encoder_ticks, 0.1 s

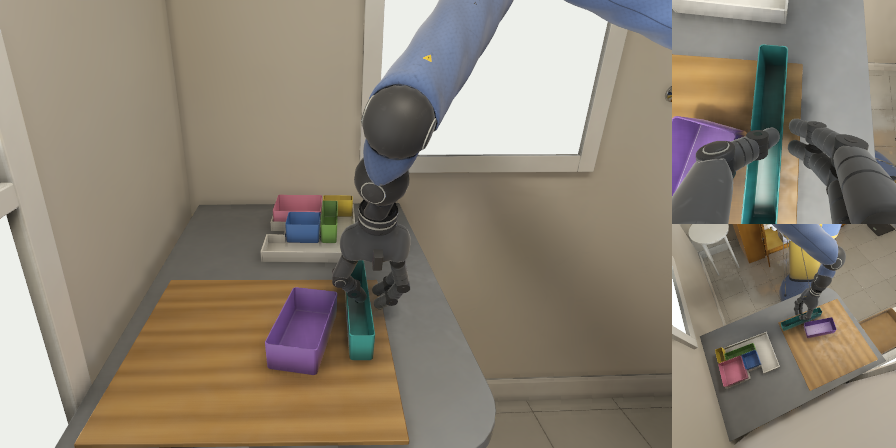R joints 117 8 -127 107 -71 9 -25, 729 -57 58, 15 -32 -94, -90 -44 1, 11, tips 0 -17 176, 15 16 178, -15 16 178. Torso joints 598. Base. Camera 486 618 506, 38 -83 -40, -91 -42 1
3380,2138,599,3269,1241,2147,1767,11,0,-17,176,15,16,178,-15,16,178,598,0,0,2048

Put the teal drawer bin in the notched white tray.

3380,2138,599,3269,1241,2147,1767,2,0,-13,176,15,11,178,-15,11,178,598,0,0,2048
